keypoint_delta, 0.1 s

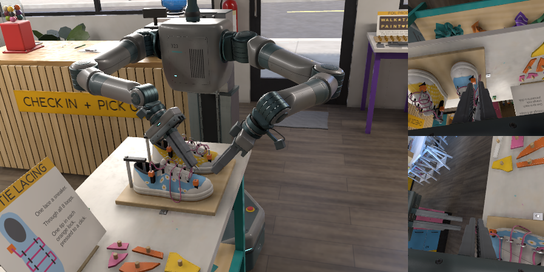R -73 590 1039, 54 68 -50, -70 69 19, 5. L 3 601 1024, -61 77 17, -26 0 -96, 12. Base. Camera 1574, -3 43 90, 100 6 0

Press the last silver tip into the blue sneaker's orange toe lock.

R528492497449545515450529515 L545525495500501501500501501 B500500500
